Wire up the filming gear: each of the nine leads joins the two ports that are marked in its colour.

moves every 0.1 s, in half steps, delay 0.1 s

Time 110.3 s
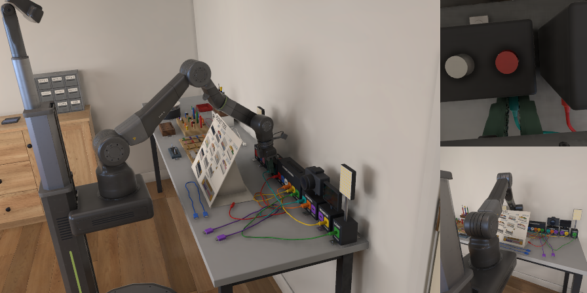C522 R545697656514599504527500404011e471576639

R511496502
R498496498
R496496499
R496496499
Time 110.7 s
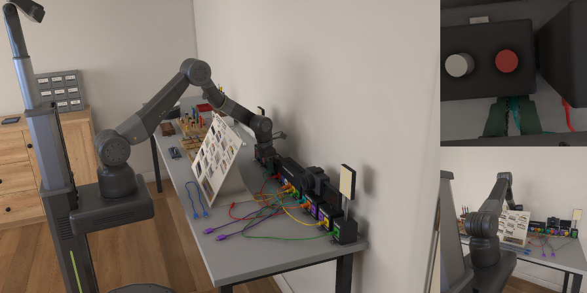C522 R545697656517599505527500404011e470575639

hold
hold
R498496498500500500519
hold
hold
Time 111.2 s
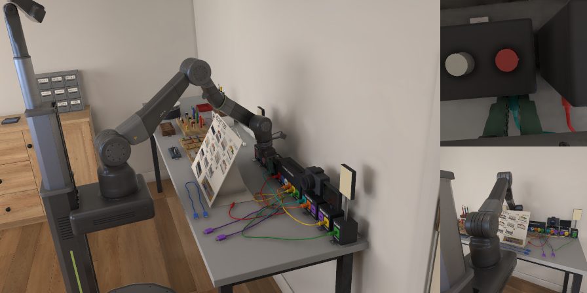C522 R545697656517598504527500404011e470574639

hold
hold
R498498498
R495486497
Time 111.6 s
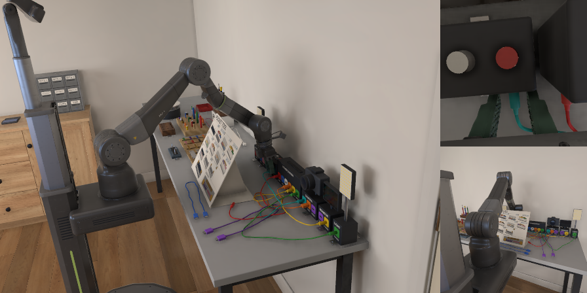C522 R544697656517598504527500404030e470574639

R493464495500504498500
R489448476500522498500
R486446444500550500500
R486454415501568504500
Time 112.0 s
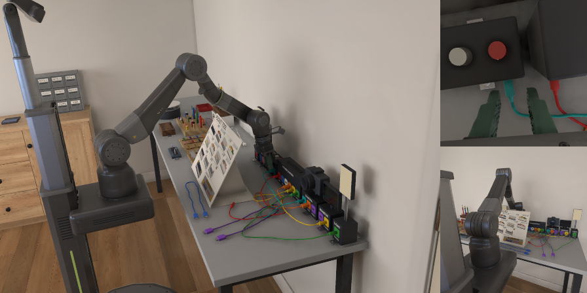C522 R543689653518598502515499401030e467569637

R485464401501574506500
R484472395501574506500
R483476393503576503500
R481478394503576503500
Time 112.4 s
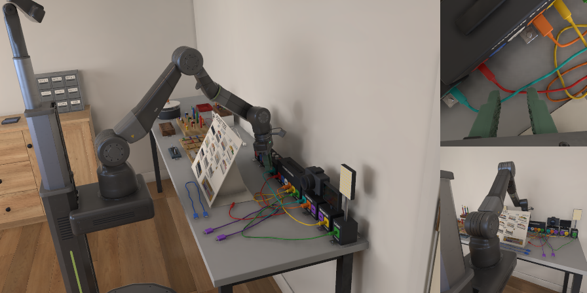C522 R539682632514599495461500408030e464561627

R478482396501576504500
R476484399500576502500
R474486397500576502500
R472488398500576500500
